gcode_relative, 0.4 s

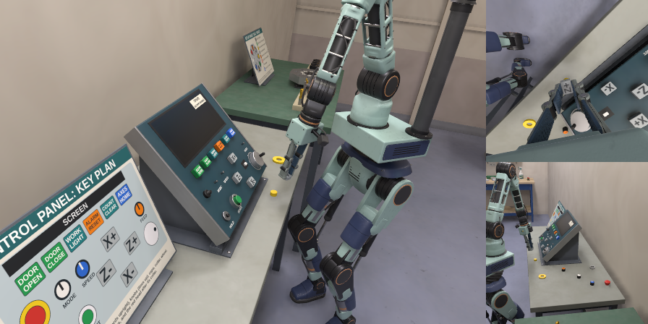R 395 85 909, 15 -13 -98, 92 37 9, 23. Base. Camera 991 962 1480, -39 -79 -47, -91 40 9

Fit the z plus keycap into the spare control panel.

G91 G1 X5.1 Y0.8 Z0.1 A-4.3 B0.5 C14.5 S13.5
